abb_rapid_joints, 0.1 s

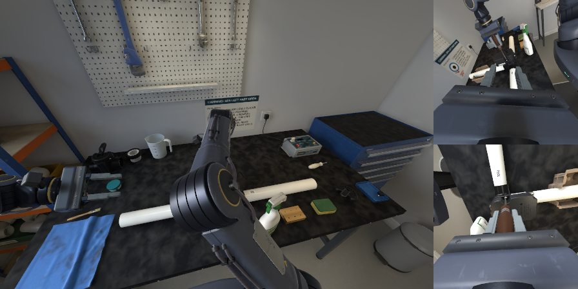R joints -60 56 -86 79 38 85 76, 499 -132 282, 1 1 -100, 100 -8 1, 27. L joints 56 10 35 100 46 86 36, 404 210 374, 14 -94 -30, -88 3 -48, 42. Torso joints 578. Base. Camera 56 -18 745, 78 -18 -60, -23 -97 0
T_ROB_R: MoveAbsJ [-60.0,56.5,-85.8,79.4,38.1,85.5,75.7], vmax, fine, tool0;
T_ROB_R: g_MoveTo 27.3;
T_ROB_L: MoveAbsJ [55.9,9.8,35.2,100.0,46.0,86.5,36.2], vmax, fine, tool0;
T_ROB_L: g_MoveTo 42.2;
Set_torso [577.6];
Set_base [0.0,0.0,0.0];

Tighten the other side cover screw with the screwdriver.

T_ROB_R: MoveAbsJ [-59.9,62.6,-92.2,80.1,45.0,88.9,102.6], vmax, fine, tool0;
T_ROB_R: g_MoveTo 0.0;
T_ROB_L: MoveAbsJ [55.8,9.8,35.2,99.9,46.0,86.5,36.3], vmax, fine, tool0;
